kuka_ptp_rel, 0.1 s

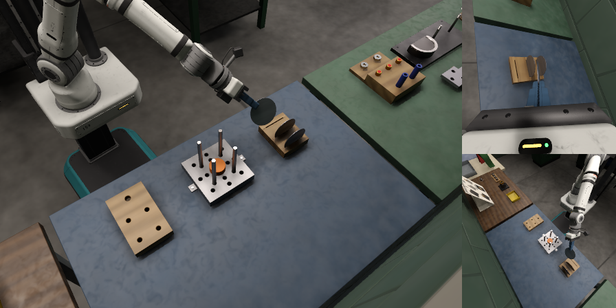R joints -29 21 104 50 12 79, 619 358 191, 55 49 -68, 83 -23 50, 1. Torso joints 455. Base. Camera 1067 -144 960, -39 37 -84, 65 76 2

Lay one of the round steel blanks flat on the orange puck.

PTP_REL {A1 -0.18, A2 -1.76, A3 2.59, A4 3.66, A5 -4.22, A6 -5.03}
GRIP(0.1)
